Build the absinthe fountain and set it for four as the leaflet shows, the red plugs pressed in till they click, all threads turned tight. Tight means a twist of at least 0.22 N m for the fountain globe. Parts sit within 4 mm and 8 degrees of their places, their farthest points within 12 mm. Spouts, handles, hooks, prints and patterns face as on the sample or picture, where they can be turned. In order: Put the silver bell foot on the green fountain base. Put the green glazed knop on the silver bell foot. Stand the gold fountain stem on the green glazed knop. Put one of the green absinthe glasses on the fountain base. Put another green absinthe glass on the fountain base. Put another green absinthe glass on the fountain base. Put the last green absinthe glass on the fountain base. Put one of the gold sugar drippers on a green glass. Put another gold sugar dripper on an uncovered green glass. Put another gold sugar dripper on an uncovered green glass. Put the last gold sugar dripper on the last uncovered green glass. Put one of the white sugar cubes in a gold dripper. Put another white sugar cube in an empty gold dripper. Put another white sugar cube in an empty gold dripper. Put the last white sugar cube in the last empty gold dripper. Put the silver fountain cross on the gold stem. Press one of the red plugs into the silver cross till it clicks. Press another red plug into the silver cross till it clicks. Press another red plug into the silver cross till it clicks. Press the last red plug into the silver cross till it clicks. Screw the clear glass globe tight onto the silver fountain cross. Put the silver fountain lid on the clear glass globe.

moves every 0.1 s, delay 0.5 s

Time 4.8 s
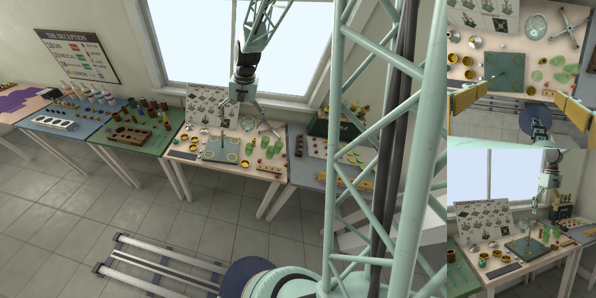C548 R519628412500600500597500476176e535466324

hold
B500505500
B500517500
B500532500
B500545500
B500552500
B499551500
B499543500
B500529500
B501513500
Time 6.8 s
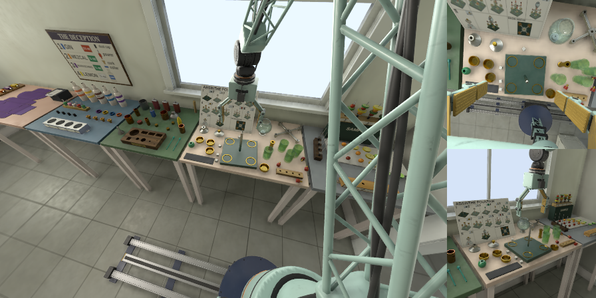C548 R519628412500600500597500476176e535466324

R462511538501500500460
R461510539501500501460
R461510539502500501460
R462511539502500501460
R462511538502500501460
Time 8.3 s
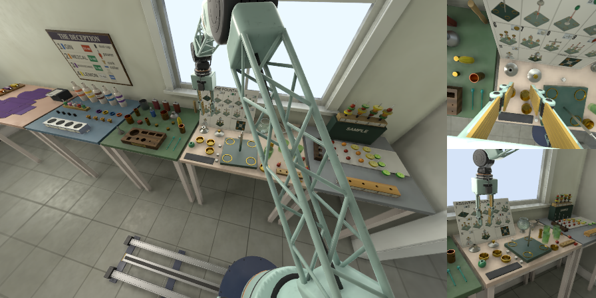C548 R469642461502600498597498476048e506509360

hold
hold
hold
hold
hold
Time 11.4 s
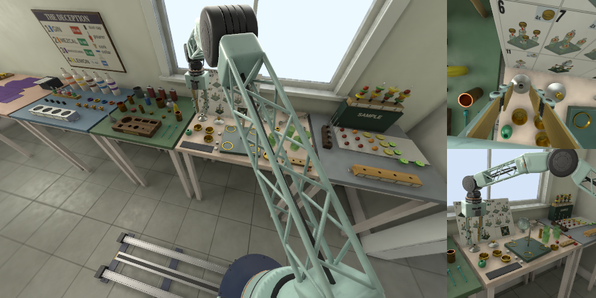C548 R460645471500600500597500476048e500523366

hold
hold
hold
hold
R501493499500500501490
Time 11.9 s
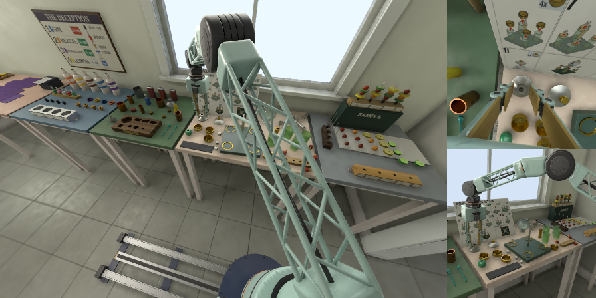C548 R460652472500600499597499475042e499527368

R503484497
R512474489
R522469480
R530465474
R532461471
R533461470
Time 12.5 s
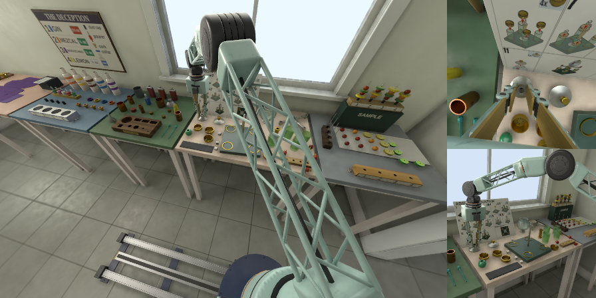C548 R460651471500600500597500475027e500527368

R533461470
R533461471
R533462471
R533462471
R534462471
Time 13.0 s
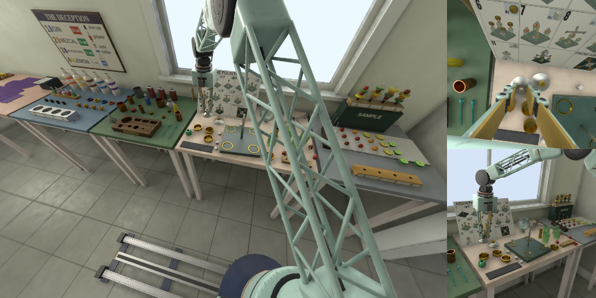C548 R472634460498600502597502475027e508505358

R534461470
R534462470
R536467468
R538474466
R541483464
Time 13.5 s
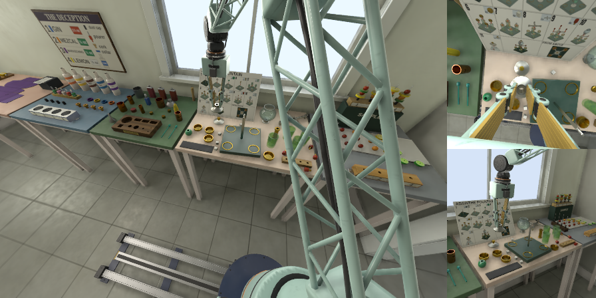C548 R490614445499600502597502475027e520483342

R542490463
R539496466
R533499472
R521504482
R509507492
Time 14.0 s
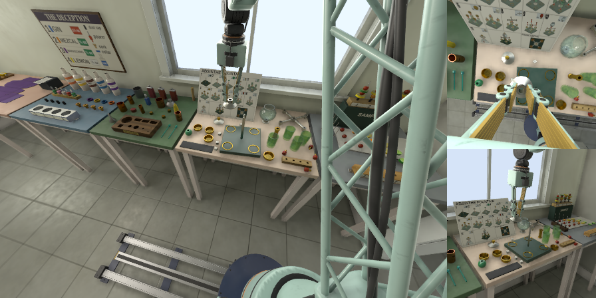C548 R506599430499600501597502475027e531466324

R502507499
R501505500
R500503500
hold
hold
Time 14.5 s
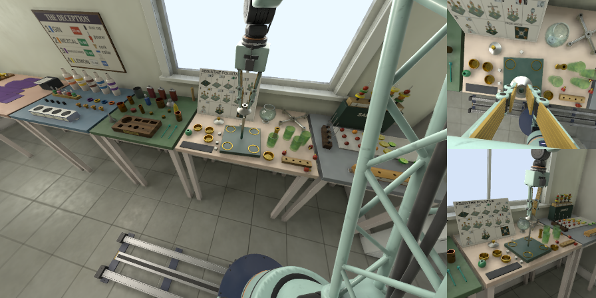C548 R524598414498600501597502475027e540457311

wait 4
R501505501
R501512501
R500518501
R500520500
R500523500
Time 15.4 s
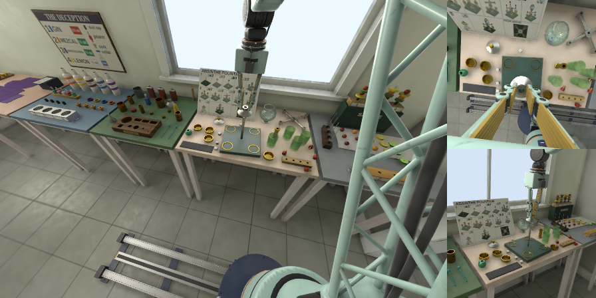C548 R525600414500600500597500475027e540458312

R500528500
R500538500
R500547500
R500550500
R500550500
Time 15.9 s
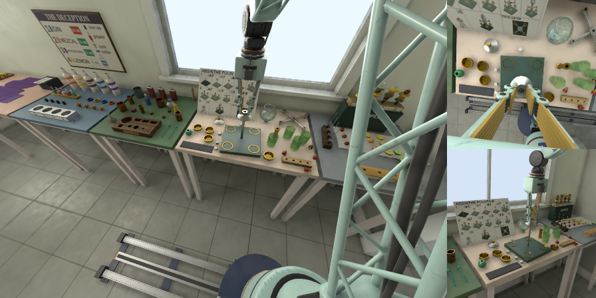C548 R525607414500600499597500475027e540460315

R500546500
R500540499
R500528499
R500517500501500500515
R500507500
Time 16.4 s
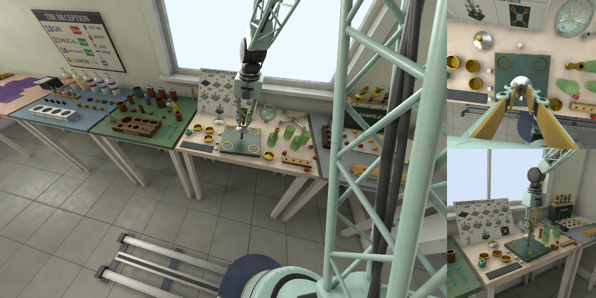C548 R525630414500600499597500475027e538466326

R500502500
hold
hold
hold
hold
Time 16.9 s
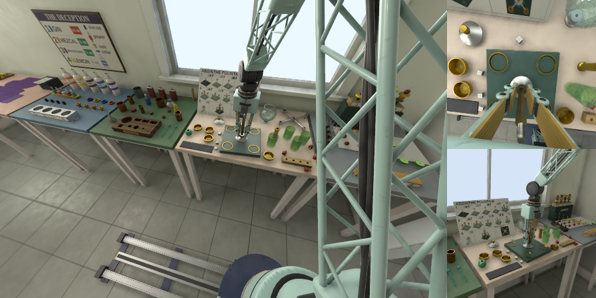C548 R525646414500600500597500475027e537474335

hold
R500492500
R500481500
R500465500
R500454500
R500446499
R500444499
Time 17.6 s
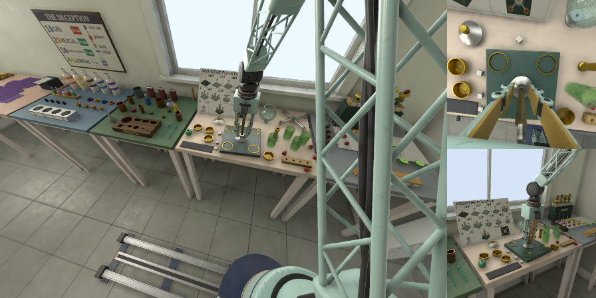C548 R525646414500600500597500475043e537474335

R500443500
R499444501
R494449502
R486459503
R473479505
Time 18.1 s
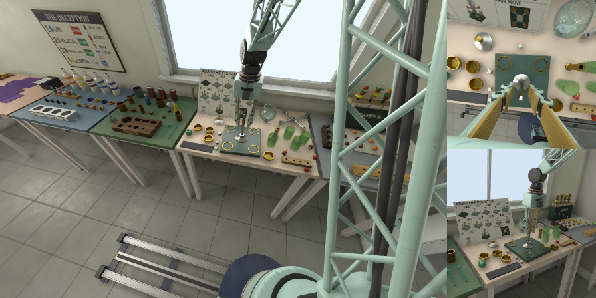C548 R525624414500600501597501475042e538466325

R461500507
R452518509
R450526509500499500520
R449528510
R450528509500500501500
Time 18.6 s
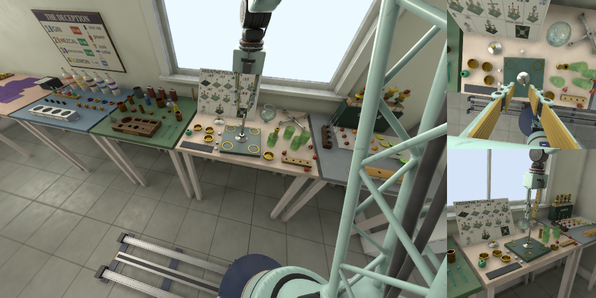C548 R521599415499600501597501475043e539458312

R450528509
R450528509
R449528510
R450528509
R450529510
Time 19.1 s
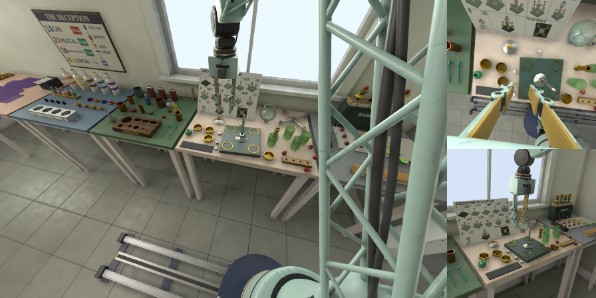C548 R497608419501600500597499476049e527464320

R450529509
R450528509
R451528509
R455529509
R462530508
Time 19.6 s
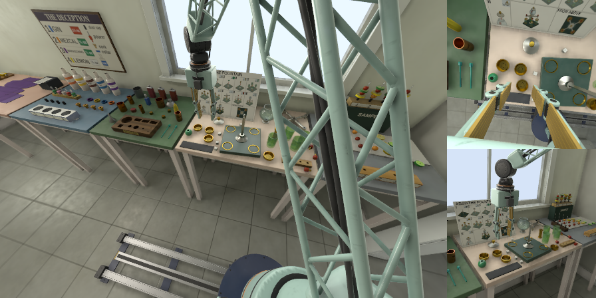C548 R471622424501600499597498475063e511476330

R476526505
R489521502
R497513500
R500507500
hold
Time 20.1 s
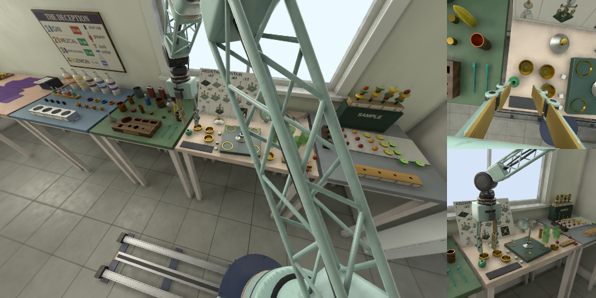C548 R447636428501600499597498475063e495490339

hold
hold
R500505500
R499511501
R499520501
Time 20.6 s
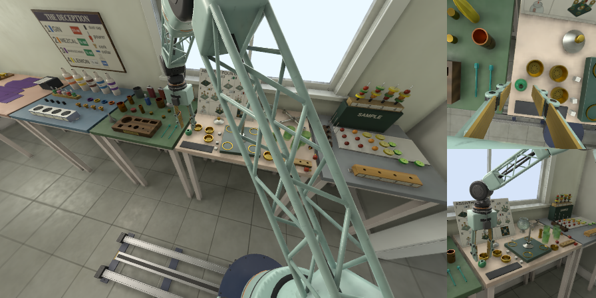C548 R442644429500600500597500475063e491496342

R499525501
R500523501
R500516501500500500472
R500507500
R500504500
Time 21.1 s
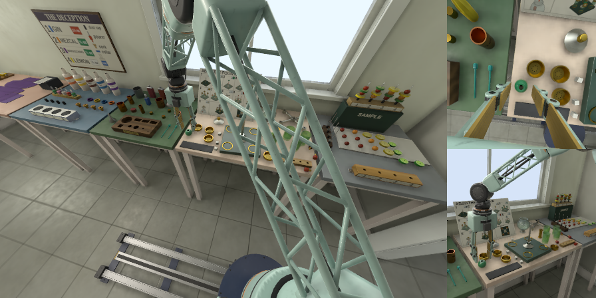C548 R442647429500600500597500476063e490497343

hold
R500500500
hold
hold
R500500500500500500490
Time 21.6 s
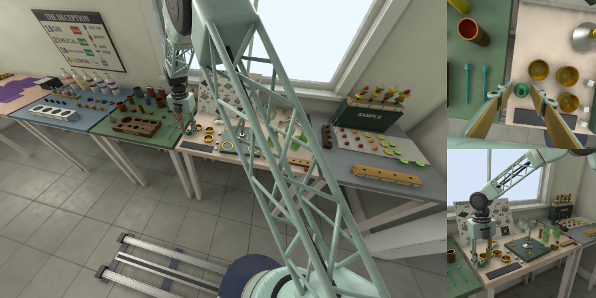C548 R442656429500600499597500476050e489502346

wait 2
R500492500
R502482500
R514469497
R527462495
R539461492
R545466491
R549469491
R549469491
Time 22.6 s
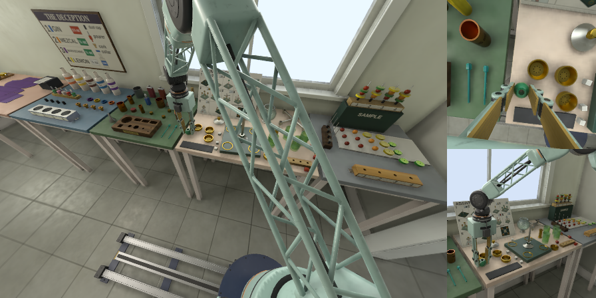C548 R442653429500600500597500476042e489500345

R549468491
R549469491
R550468491
R549469490
R549468491
